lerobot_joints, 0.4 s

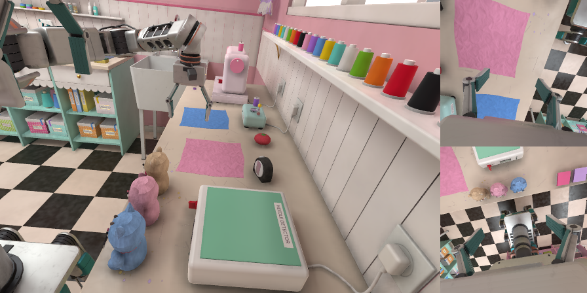R joints 140 11 -96 91 -84 113 -138, 419 -6 1176, 0 0 -100, 0 -100 0, 144. L joints 94 60 -76 98 137 -128 -7, 559 411 963, 0 0 -100, -100 1 0, 114. Torso joints 236. Camera 656 -328 1296, 3 85 -52, 100 3 9
{"right_j1.pos": 140.1, "right_j2.pos": 11.3, "right_j3.pos": -95.8, "right_j4.pos": 91.5, "right_j5.pos": -83.7, "right_j6.pos": 113.3, "right_j7.pos": -138.4, "right_grip.pos": 100, "left_j1.pos": 94.3, "left_j2.pos": 59.8, "left_j3.pos": -76.4, "left_j4.pos": 97.6, "left_j5.pos": 136.8, "left_j6.pos": -128.3, "left_j7.pos": -6.8, "left_grip.pos": 79, "t1.pos": 236.3}

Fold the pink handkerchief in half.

{"right_j1.pos": 140.1, "right_j2.pos": 11.4, "right_j3.pos": -95.8, "right_j4.pos": 91.5, "right_j5.pos": -83.7, "right_j6.pos": 113.3, "right_j7.pos": -138.4, "right_grip.pos": 100, "left_j1.pos": 83.6, "left_j2.pos": 60.1, "left_j3.pos": -74.3, "left_j4.pos": 98.5, "left_j5.pos": 124.8, "left_j6.pos": -118.3, "left_j7.pos": -13.4, "left_grip.pos": 39, "t1.pos": 236.2}
